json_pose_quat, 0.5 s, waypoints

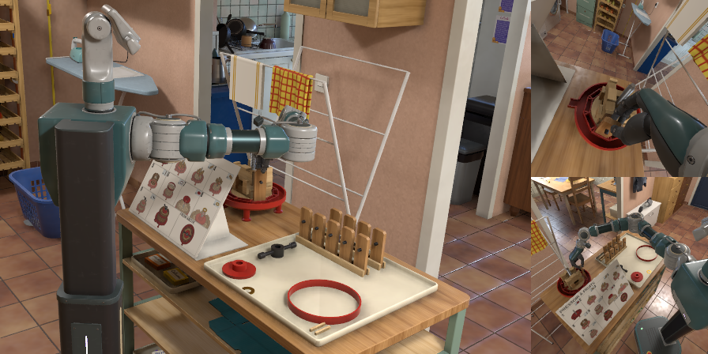R 547 -418 180, -9 17 -98, 94 33 -3, 6, tips 15 34 124, 24 54 125, 6 55 125, -10 43 55, -22 42 51. Base. Camera -1501 -371 903, 94 -3 -35, -1 -100 5
{"arm": {"position": [0.547, -0.418, 0.180], "rotation": [0.089, -0.578, -0.810, -0.044], "gripper": 0.006, "thumb": [0.015, 0.034, 0.124], "index": [0.024, 0.054, 0.125], "middle": [0.006, 0.055, 0.125], "ring": [-0.010, 0.043, 0.055], "little": [-0.022, 0.042, 0.051]}, "base": [0.000, 0.000, 0.000]}

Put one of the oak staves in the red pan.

{"arm": {"position": [0.546, -0.418, 0.169], "rotation": [0.092, -0.574, -0.812, -0.045], "gripper": 0.000, "thumb": [0.016, 0.052, 0.118], "index": [0.022, 0.046, 0.122], "middle": [0.005, 0.045, 0.120], "little": [-0.021, 0.041, 0.051]}}
